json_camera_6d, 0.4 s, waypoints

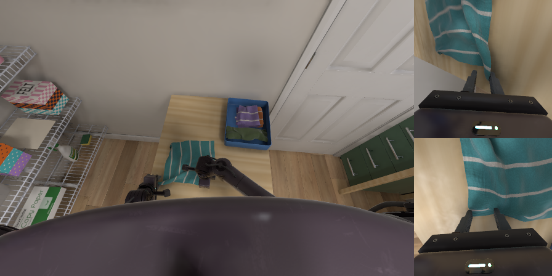R -6 207 818, 1 46 89, 10 -88 46, 50. L -237 211 805, 6 -6 100, -9 99 6, 29. Base. Camera 1589, 0 -49 -87
{"right": {"position": [-0.006, 0.207, 0.818], "rotation": [-0.995, -0.085, 0.052, 0.100, -0.881, 0.462], "gripper": 0.050}, "left": {"position": [-0.237, 0.211, 0.805], "rotation": [0.995, 0.088, -0.052, -0.085, 0.994, 0.063], "gripper": 0.029}, "base": [0.000, 0.000, 0.000]}

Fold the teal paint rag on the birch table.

{"right": {"position": [-0.006, 0.207, 0.819], "rotation": [-0.995, -0.084, 0.050, 0.098, -0.880, 0.464], "gripper": 0.050}, "left": {"position": [-0.238, 0.219, 0.800], "rotation": [0.995, 0.086, -0.053, -0.083, 0.995, 0.048], "gripper": 0.030}, "base": [0.000, 0.000, 0.000]}
